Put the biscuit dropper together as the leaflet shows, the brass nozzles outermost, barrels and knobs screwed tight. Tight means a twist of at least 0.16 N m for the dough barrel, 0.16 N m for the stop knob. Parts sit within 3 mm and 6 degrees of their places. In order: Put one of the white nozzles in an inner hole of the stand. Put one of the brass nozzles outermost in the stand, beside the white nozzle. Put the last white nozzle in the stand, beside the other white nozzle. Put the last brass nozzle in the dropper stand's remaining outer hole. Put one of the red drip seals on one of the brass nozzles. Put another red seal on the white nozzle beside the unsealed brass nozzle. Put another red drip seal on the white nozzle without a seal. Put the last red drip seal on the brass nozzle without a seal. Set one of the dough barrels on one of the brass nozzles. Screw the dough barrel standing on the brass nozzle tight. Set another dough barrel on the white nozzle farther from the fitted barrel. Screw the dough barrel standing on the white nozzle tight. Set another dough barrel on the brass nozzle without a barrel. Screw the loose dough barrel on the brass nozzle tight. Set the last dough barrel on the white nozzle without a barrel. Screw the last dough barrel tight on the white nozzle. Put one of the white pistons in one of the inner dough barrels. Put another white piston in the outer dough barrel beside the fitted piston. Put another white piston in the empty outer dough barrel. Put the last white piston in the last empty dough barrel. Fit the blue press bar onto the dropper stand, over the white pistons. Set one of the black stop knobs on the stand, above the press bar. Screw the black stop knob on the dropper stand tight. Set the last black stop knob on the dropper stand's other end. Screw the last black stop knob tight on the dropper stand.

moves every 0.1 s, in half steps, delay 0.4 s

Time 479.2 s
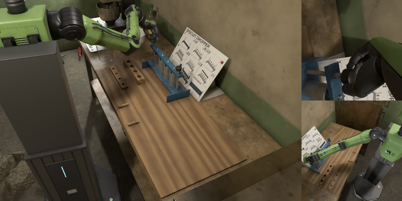C542 R509687602529586458569511571027t515527625i524571625m507567625r490540566e474654532

R505496493534614499500m500493498
R501496494532612493500r500500497
R501496494529614491500t502510497i500496499m500497499r500500499
R499498494525616490500t500499500i501500500m500499500r500500502
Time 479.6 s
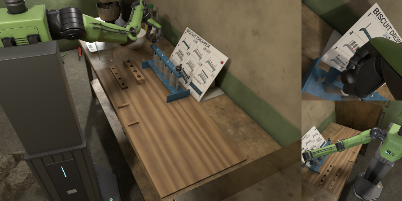C542 R509687602489597477599512502024t514528624i523569625m506566624r490540562e471646540

R500498496517590490500t500499500i500502500m500501500r500500502
R500498498507544493500t501498500i500503500m500503500
R502500500498488500500t501498500i499504500m500504500
R502500502487432507500t501497500i500503500m500504500
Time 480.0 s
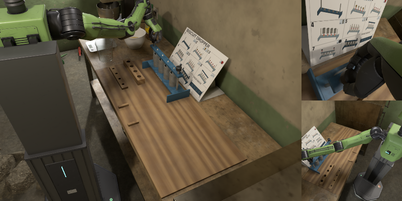C542 R509687602488599506577513437025t514527624i524569625m506566624r490540560e469642545

R502500504479398510500i500501500m500502500
R501500506475388510500t500497500m500501500r500500502
R499500508470388507500t501497500m500501501r500500503
R497500508468388503500t501498500m500502501r500500503
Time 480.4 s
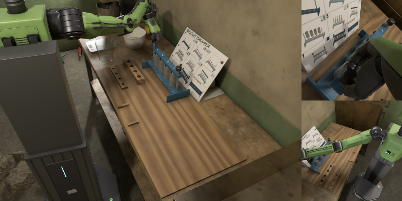C542 R509687602489599508572514432033t514524624i523573625m506571624r490540562e468640546

R495502509466388497500i500501500r500500502
R491502507463388489500
R488502503462390481500t500505500i500496500m500496500r500500501
R488502501465394473500i500494500
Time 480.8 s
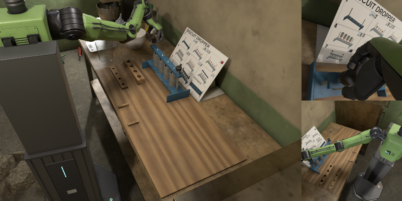C542 R509687602488597480599511495037t514521624i523573625m506572625r490540564e471645541

R490504501474418476500t500505500i500496500m500496500
R492502501487460487500t500504500i500501500m500496500
Rt500504500m500496500
Rt500504499i500497499m500499499
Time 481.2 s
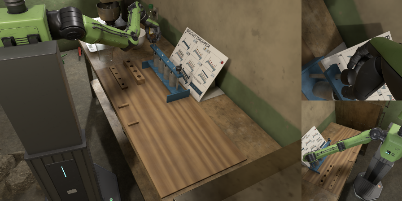C542 R509687602532585459566511574032t515524624i524571625m506570625r490540566e475654531

Rt501510497i499493499m500496498r500500497
Rt502516495i499491498m500493497
R500500502502508504500t502518495i499491498m500492497r500500497
R506498501513544515500t501511497i500494499m500495498r500500497
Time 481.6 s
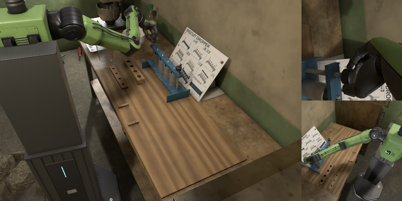C542 R508687602544581461553512584028t515526624i524571625m506568625r490540566e476656528

R510496501526584526500
R510496499534604525500r500500497
R510498497536608519500t502512497r500501497
R507498493537610511500t504515496i499494499m500494499
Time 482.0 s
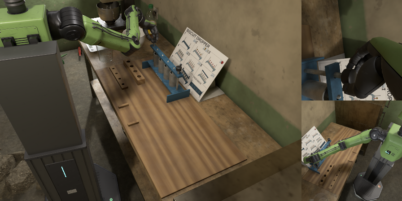C542 R508687602535584459563511577026t515528624i524569625m506567624r490540562e474655530

R505496491536612503500t504517495i499493498r500501498
R503498492532612497500t504517495m500493498r500501498
R501500492529612491500t503513497i499494499m500495499
R499500492527614490500t501504499i500498500m500498500r500500501
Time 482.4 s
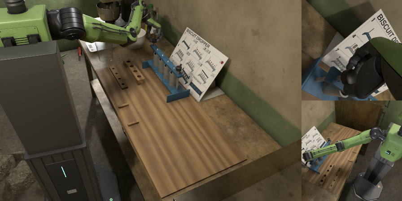C542 R509687602492596474599512512025t513527624i524569625m506567624r490541558e471647540

R499500494521608488500t500499500i500501500m500501500
R500500496511568493500t500498500i500503500m500502500r500499501
R500500498502516498500t500497500i500504500m500504500
R502500500492456503500t501497500i500504500m500504500
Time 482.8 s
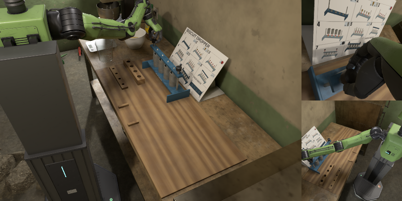C542 R509687602488599506576513437025t514527624i524569625m506567624r490542557e469641545

R504500504483410508500t500497500i500502500r500500501
R503500506477390510500t501497500m500502500r500499504
R501500508471388509500r500499506
R497500508468388505500t501498500m500502500r500499506
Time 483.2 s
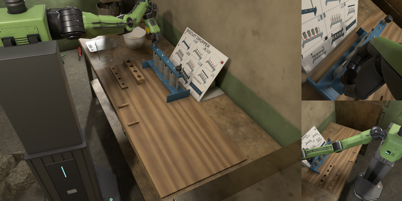C542 R509687602491599511566514426033t514524624i524573625m506571624r490541558e468640547

R495500509466388499500m500501501
R493500507463388493500r500500502
R490502505463390487500t500503500i499496500m500497500
R488504503464394477500m500495500
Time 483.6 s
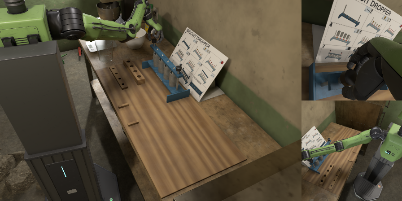C542 R509687602487598485598511485037t514521624i524573625m506573624r490540563e470645542

R488504501469402473500t500504500i500495500
R490502501480438482500t500503500i500501500m500496500
R496500500494486497500t500503501i500501500m500496500
R504500502513540515500t500503501m500499500
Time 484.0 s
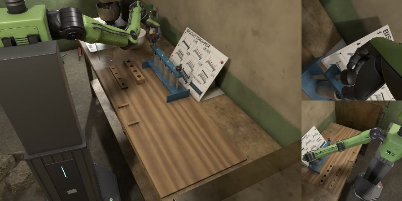C542 R509687602519589459579511560035t515522624i524571625m506572625r490540566e473651535

R508498503526584526500t500504500m501500500
R510496499535604527500t501504499i500497500m500497499
R510496495536610519500t502510497i499494499m500494498r500501498
R507496493537612509500t502516495i499492498m500491497r500500497
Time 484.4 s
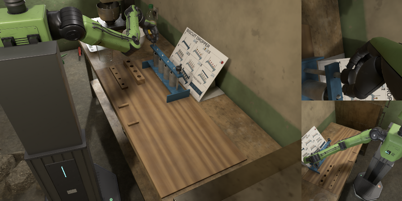C542 R509687602540582460558512581029t515526624i524572625m506568626r490540566e475656528

R505496491536612503500t503519494i499491498m500491497r500500497
R503496492534612497500r500500497
R501496492529612491500t502515496i499493499m500493498
R499498492527612490500t500505499i500498499m500498499r500500501
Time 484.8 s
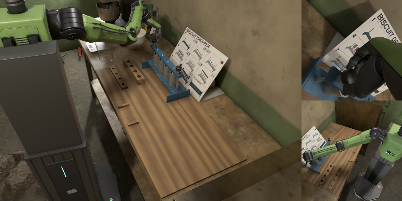C542 R509688602492596473599512512026t514527624i523569625m506567625r490541564e471647540

R497498494521606490500t500499500i500501500m500501500
R498498496513568493500t500498500i500503500m500502501
R500498498504518498500t501497500i500504500m500503501
R502500500492458505500t501497500i500505500m500504500
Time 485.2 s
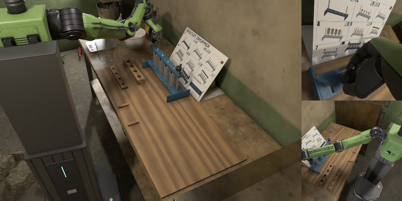C542 R509688602488599506577513437026t514527624i523568625m507566624r490541561e469641545

R504500504483410510500i500501500
R503500506477390510500t500497500i500501500m500503500r500500501
R499500506473388509500m500502500r500500502
R497500508468388505500t501498500r500500502
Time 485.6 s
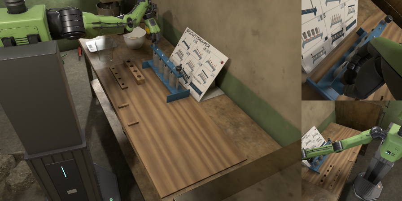C542 R509687602493599513560515421032t514524624i523572625m507569625r490540563e467638548

R495500509466388499500r500500502
R493502507465388493500
R491502507463390485500t500504500i500496500m500496500
R488502503464392477500t500505500
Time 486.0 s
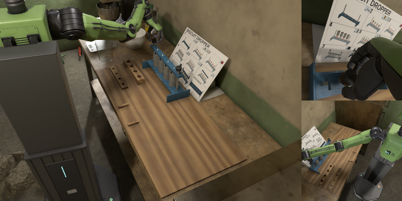C542 R509687602488597480599511495038t514521624i523574625m507573625r490540565e471646541

R488504501467402473500t500505500i500496500m500496500
R490504501480440482500t500504500m500496500
R496502500496486496500t500504500i501500500m500496500
R504500502513540515500t500502500i500498500m500499500
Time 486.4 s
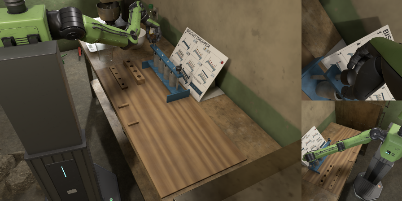C542 R509687602525587459573511568032t515523624i523571625m507570625r490540566e474653532

R508498501526584526500t501509497i499494498m500496498r500500498
R510496499535604527500t502517495i498490498m499493497r500500497
R510496497536608519500t503518494i499490498m499492497r500500497
R507494493537610511500t503519495r500500497
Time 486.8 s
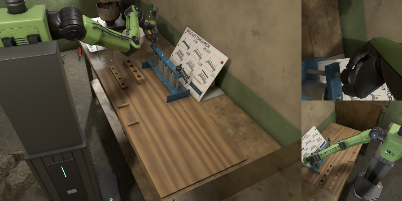C542 R509687602540582460557511581028t515526624i524571626m507568625r490540566e475656528

R505494491536614503500r500500497
R503496492534614497500r500500497
R501496492530612493500t502514496i499493498m500495499
R499498492527612490500t501505499i500498500m500498500r500500501
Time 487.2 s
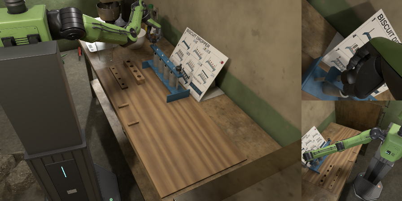C542 R509688602492596473599511512025t514528624i524569625m506566624r490540562e471647540

R497498494523608488500t500499500i500501500m500501500r500500502
R498498496513568493500t500498500i500503500m500502500
R500498498502516498500t501498500i500504500m500503500
R502500500492456505500t501497500i500505500m500504500
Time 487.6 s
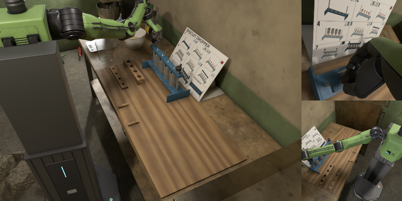C542 R509688602488599506577513437025t514527624i524569625m506566624r490540560e469641545

R504500504483410510500t501495500i500502500m500505501r500500502
R503500506477390510500i500501500r500500503
R501500506473388509500r500500503
R497500508468388505500r500500503
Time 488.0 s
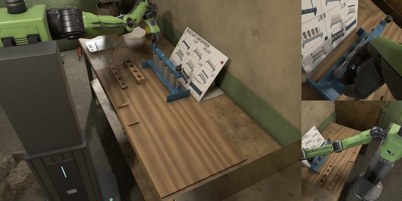C542 R509687602491599511566514426032t514524624i524573626m506570624r490540561e468639547

R495500509466388499500
R493502507465388493500
R490502505463390487500t500504500i500495500m500496500
R488502503464394477500t500505500
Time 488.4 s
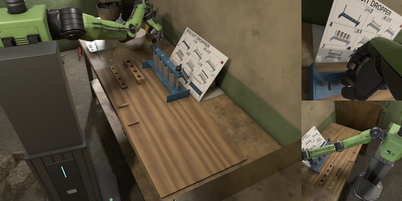C542 R509687602488597480599511495039t515520624i524574625m506573625r490540565e471646541

R488504501469402473500t500505500i500494500m501495500
R490504501480438482500t500504500i500499500m501495500
R494502501491478493500t500504500m500496500
Rt500502499i499496499m500499499
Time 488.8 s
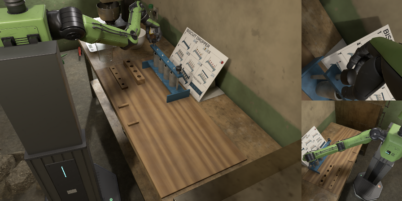C542 R509687602525587458573511567033t515523624i524571626m506571625r490540566e474653532

Rt501509498i499492498m500496498r500500498
R498500502502508504500t501513497i499490498m500494498r500500497
R504498500515544515500t501515496i499490498m500493498r500500497
R508496501526584526500t502516496i499490498m499493498r500500497
